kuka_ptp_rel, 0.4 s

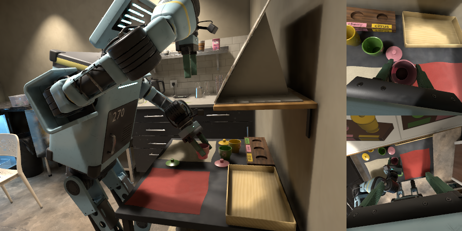R joints 127 19 -69 90 -71 115 -101, 426 -70 398, 0 0 -100, 0 -100 0, 110. L joints 65 17 -69 119 17 -96 62, 453 -5 79, 61 -17 -77, -26 -97 1, 57. Torso joints 466. Base. Camera 565 -802 438, -28 93 -24, 96 26 -9

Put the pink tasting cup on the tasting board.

R: PTP_REL {A1 0.05, A2 0.04, A3 0.04, A4 0.08, A5 0.05, A6 0.02, A7 0.06}
L: PTP_REL {A1 3.43, A2 6.67, A3 7.18, A4 -1.63, A5 7.04, A6 2.12, A7 -3.73}
L: GRIP(48.0)
